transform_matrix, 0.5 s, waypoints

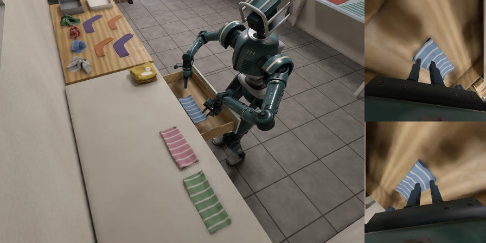R 371 -237 804, 23 36 -90, -48 -76 -43, 24. L 372 61 806, 23 -37 -90, 49 -76 43, 23. Base. Camera 949 853 1879, -29 -57 -77, -90 44 1
right matrix: 0.845 -0.484 0.229 0.371 -0.535 -0.763 0.362 -0.237 -0.001 -0.429 -0.903 0.804; gripper: 0.024
left matrix: 0.844 0.485 0.228 0.372 0.536 -0.761 -0.366 0.061 -0.004 0.431 -0.902 0.806; gripper: 0.023
base: 0.000 0.000 0.000

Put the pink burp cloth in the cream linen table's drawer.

right matrix: 0.844 -0.497 0.200 0.406 -0.536 -0.781 0.320 -0.236 -0.003 -0.377 -0.926 0.889; gripper: 0.028
left matrix: 0.846 0.493 0.204 0.406 0.534 -0.781 -0.324 0.060 0.000 0.383 -0.924 0.894; gripper: 0.027
